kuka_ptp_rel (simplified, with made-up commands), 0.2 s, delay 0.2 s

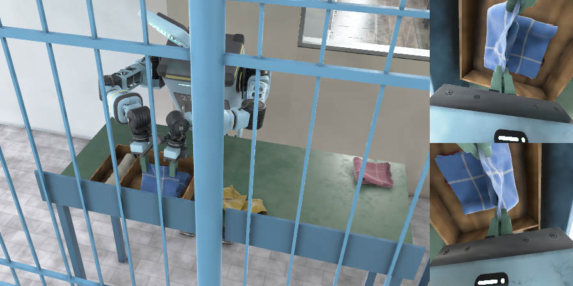R joints 130 13 -91 65 93 -85 -38, 646 -56 106, 16 8 -98, 99 1 16, 2. L joints 126 13 -83 66 86 -90 -37, 641 54 104, 15 -8 -98, -99 0 -16, 2. Torso joints 342. Base. Camera 1869 566 1170, -79 -22 -58, -27 96 0

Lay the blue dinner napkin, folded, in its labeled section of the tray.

R: PTP_REL {A1 -0.25, A2 0.21, A3 0.01, A4 0.50, A5 0.13, A6 -0.22, A7 0.28}
R: GRIP(0.0)
L: PTP_REL {A1 -0.33, A2 0.21, A3 0.06, A4 0.46, A5 0.22, A6 -0.17, A7 0.27}
L: GRIP(0.0)
